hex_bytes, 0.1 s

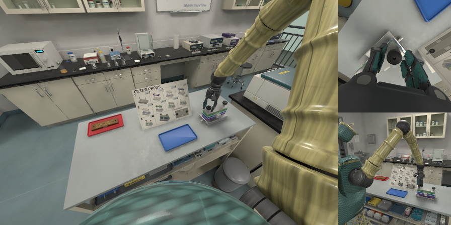R 287 538 614, 0 100 0, -84 0 54, 46. Base. Head -14 44. Camera 687, 0 69 72, 100 0 0

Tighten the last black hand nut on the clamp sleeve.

7FA7F980A8087F957C96D800800800800800
